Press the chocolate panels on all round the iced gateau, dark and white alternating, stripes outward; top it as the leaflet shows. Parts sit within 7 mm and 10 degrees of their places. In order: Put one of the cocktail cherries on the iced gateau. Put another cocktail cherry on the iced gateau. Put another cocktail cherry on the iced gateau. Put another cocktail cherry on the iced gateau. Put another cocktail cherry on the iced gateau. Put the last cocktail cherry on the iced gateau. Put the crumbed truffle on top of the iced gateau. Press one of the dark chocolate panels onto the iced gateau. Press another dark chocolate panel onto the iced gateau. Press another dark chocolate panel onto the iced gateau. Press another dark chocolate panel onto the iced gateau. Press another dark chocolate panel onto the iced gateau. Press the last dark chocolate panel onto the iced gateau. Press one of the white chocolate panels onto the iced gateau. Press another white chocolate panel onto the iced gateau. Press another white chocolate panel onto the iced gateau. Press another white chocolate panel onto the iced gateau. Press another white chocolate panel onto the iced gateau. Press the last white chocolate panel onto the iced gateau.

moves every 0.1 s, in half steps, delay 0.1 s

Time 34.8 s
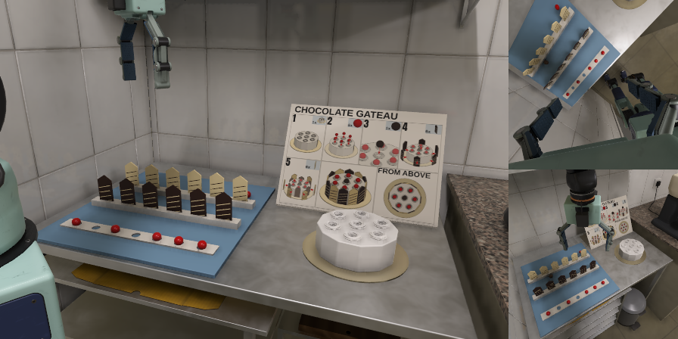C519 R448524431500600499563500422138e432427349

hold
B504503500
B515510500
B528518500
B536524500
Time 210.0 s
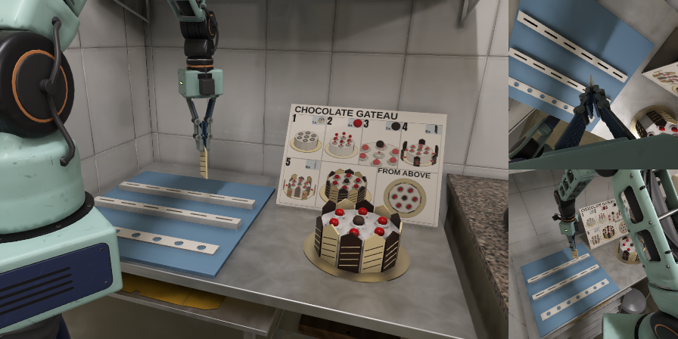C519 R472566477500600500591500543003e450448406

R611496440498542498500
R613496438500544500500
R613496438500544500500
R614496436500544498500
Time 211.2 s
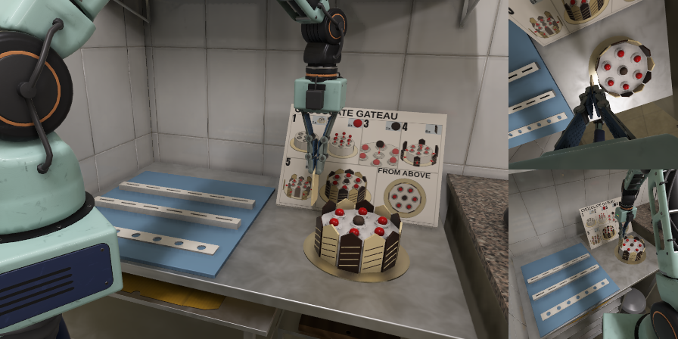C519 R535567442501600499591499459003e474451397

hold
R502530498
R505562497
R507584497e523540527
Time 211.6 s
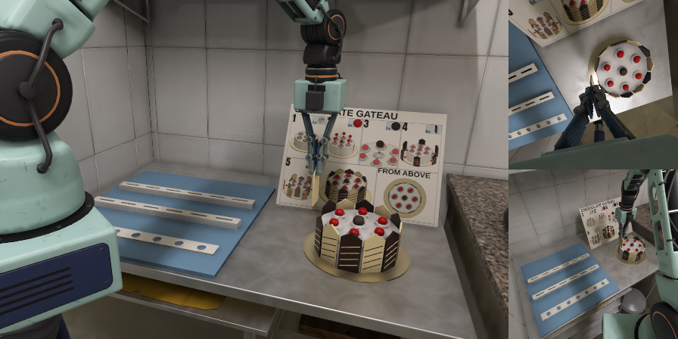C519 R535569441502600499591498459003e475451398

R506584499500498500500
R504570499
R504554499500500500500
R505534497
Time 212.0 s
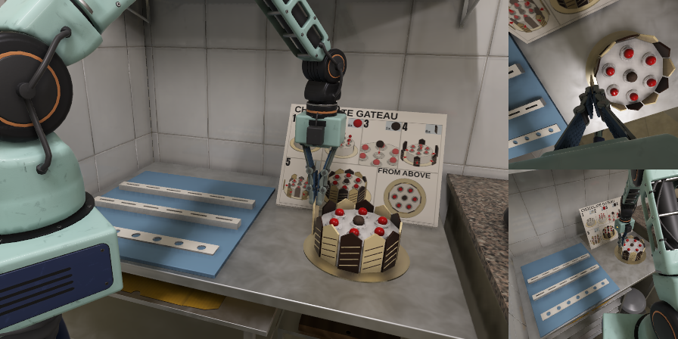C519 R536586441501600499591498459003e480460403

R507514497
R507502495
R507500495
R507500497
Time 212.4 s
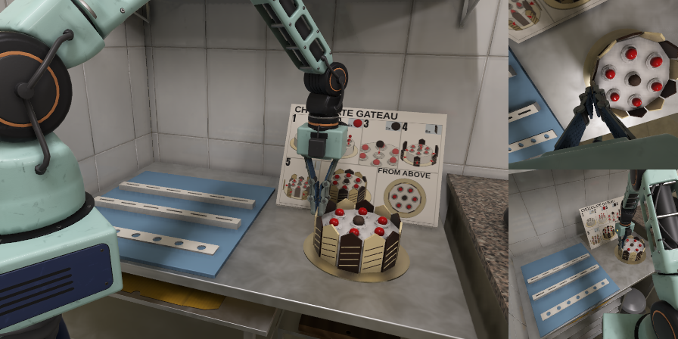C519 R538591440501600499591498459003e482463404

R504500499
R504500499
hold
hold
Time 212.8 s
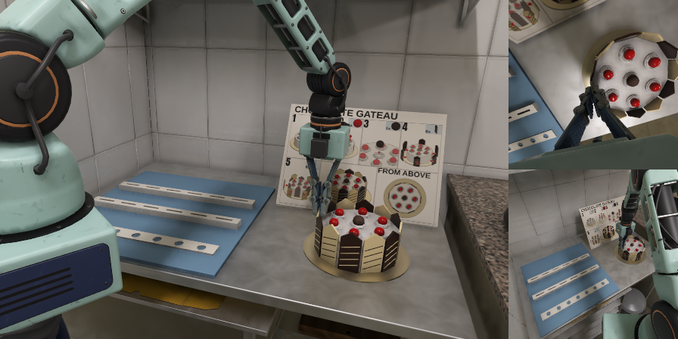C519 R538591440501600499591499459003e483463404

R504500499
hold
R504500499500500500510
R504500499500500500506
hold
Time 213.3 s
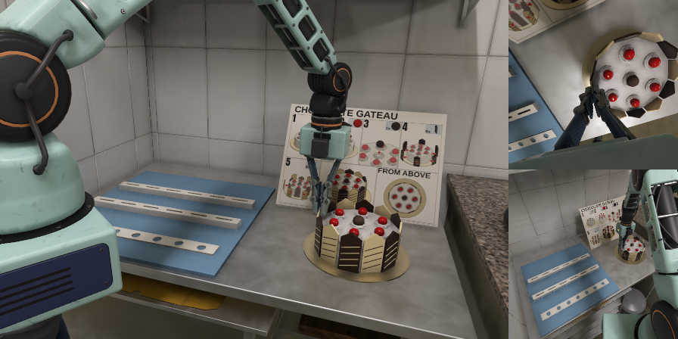C519 R539591440500600499591500459007e483463404

hold
hold
hold
R500496500
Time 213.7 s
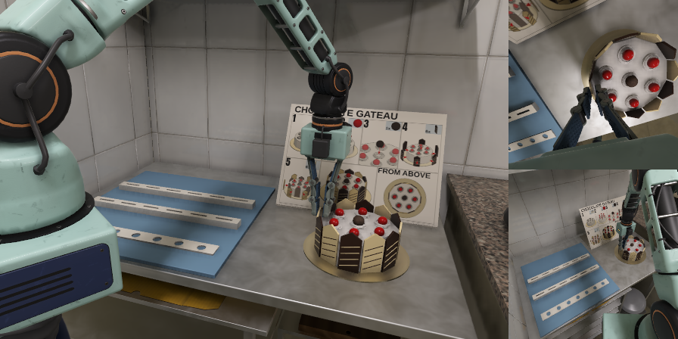C519 R539591440500600499591499459012e483464404

R498474502
R496446501
R496422499
R498412500
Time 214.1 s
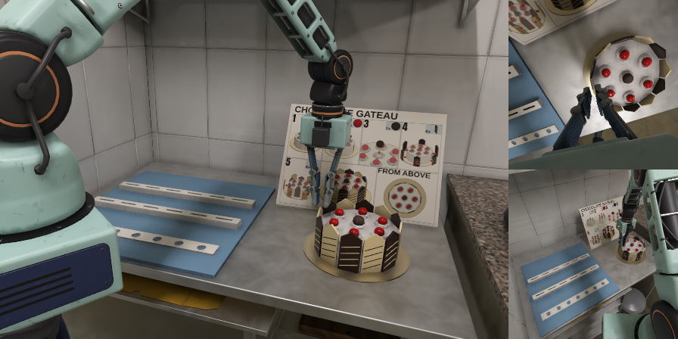C519 R539583440501600499591499459012e481460402

R500406500
R500408500
R500428500
R500450500
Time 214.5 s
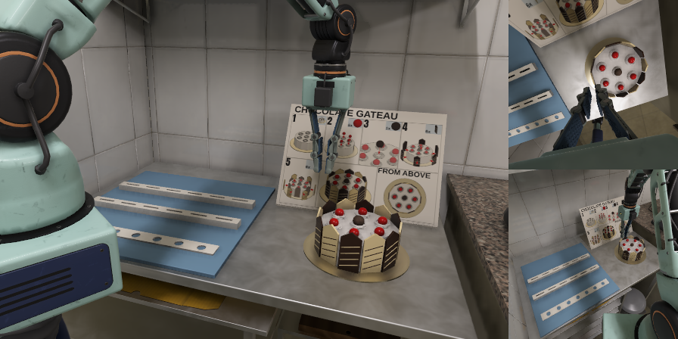C519 R538563440501600499591499459012e476451397

R500474500
hold
hold
hold
hold
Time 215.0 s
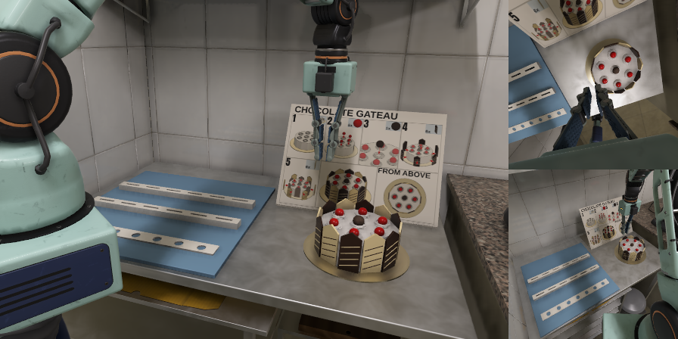C519 R538558440500600499591499459012e474449395

R468502507500500500540
R430506514500500500540
R396508519500500500540
R381510522500500500540e433468498
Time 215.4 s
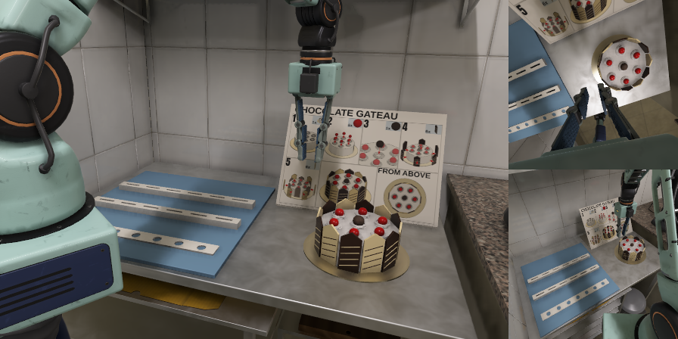C519 R528559442501600499591499459031e470446395

R374512524500500500540
R370512526500500500539
R368512523502500502500
R373512522
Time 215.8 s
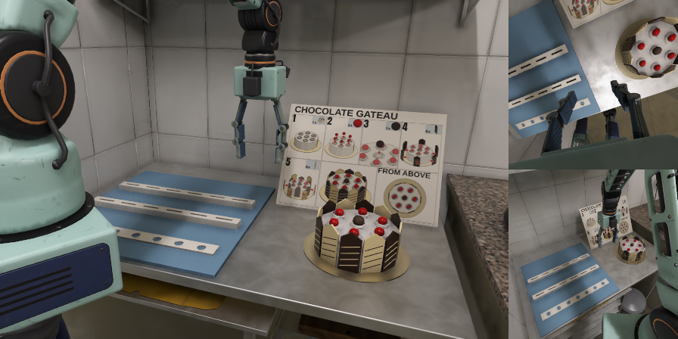C519 R501562447501600499591499459087e456440394

R372514524
R377516523
R398520517
R428522513
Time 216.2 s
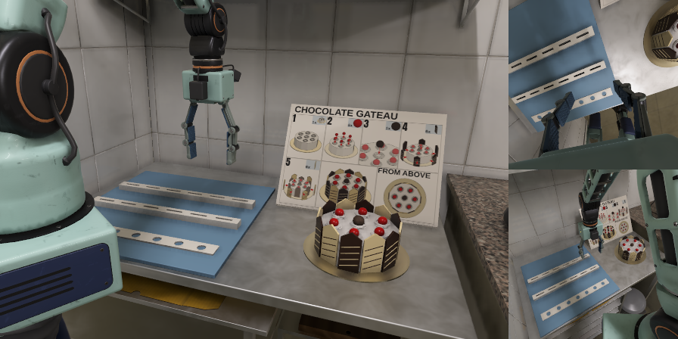C519 R474565452501600500591499459091e445437393

R464516507
R489506504502500502500
R500500500
hold
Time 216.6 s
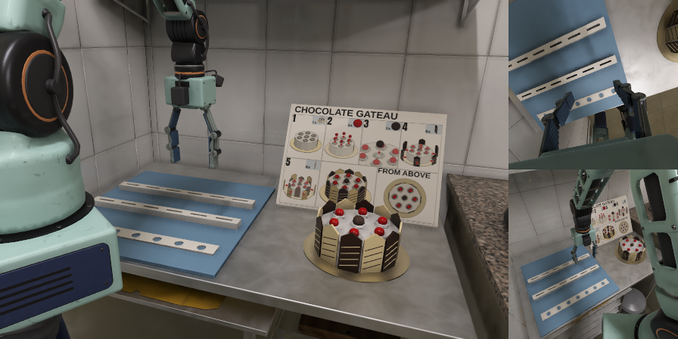C519 R467568453500600500591500459091e442437394

hold
hold
hold
hold
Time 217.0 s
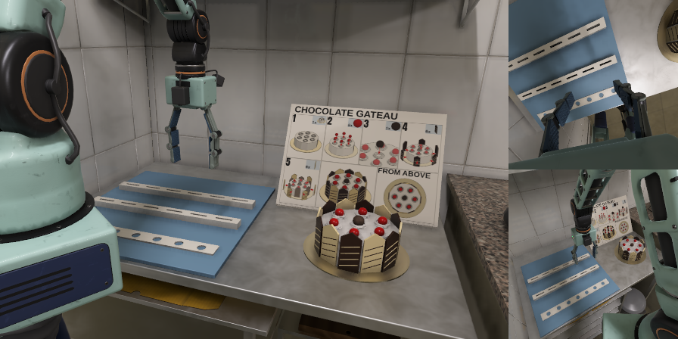C519 R467568453500600500591500459091e442437394

hold
hold
hold
hold
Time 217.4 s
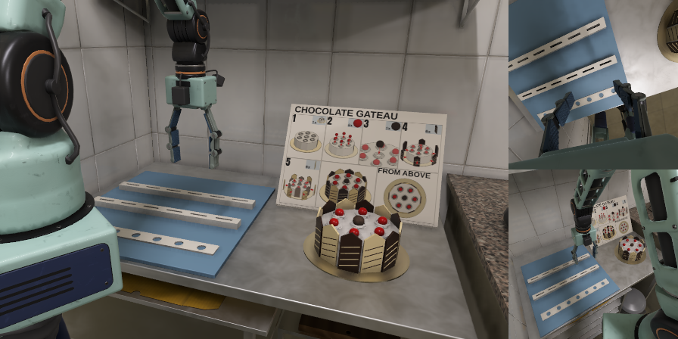C519 R467568453500600500591500459091e442437394

done
